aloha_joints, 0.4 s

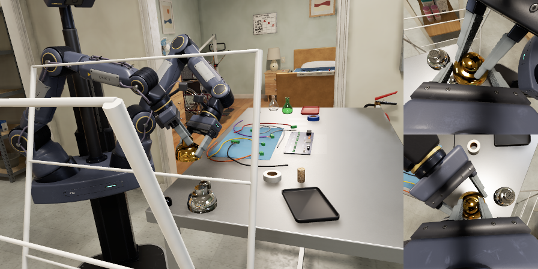R joints -67 58 -16 64 18 49 148, 364 344 159, 9 49 -87, 99 -17 0, 35. L joints -71 -22 -104 110 13 61 74, 363 343 120, 37 -67 -65, -88 -48 0, 84. Torso joints 477. Camera 1280 199 466, -93 19 -30, 23 97 -9
[-1.235, -0.387, -1.807, 1.911, 0.227, 1.066, 1.289, 0.76, -1.170, 1.005, -0.277, 1.123, 0.315, 0.863, 2.581, 0.32, 0.477]

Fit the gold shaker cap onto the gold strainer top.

[-1.237, -0.389, -1.808, 1.911, 0.224, 1.066, 1.289, 0.67, -1.169, 1.003, -0.275, 1.122, 0.316, 0.867, 2.578, 0.47, 0.477]
